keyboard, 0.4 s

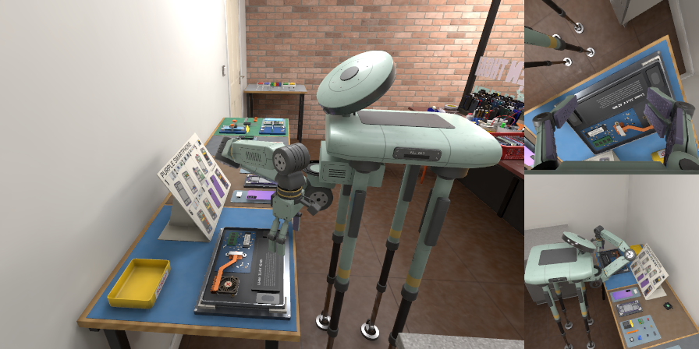R 70 519 631, 0 100 0, -53 0 -85, 105. Base. Camera 651, 0 45 89, 100 0 0

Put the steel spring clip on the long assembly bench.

> a63 f20 w25 e25 x17
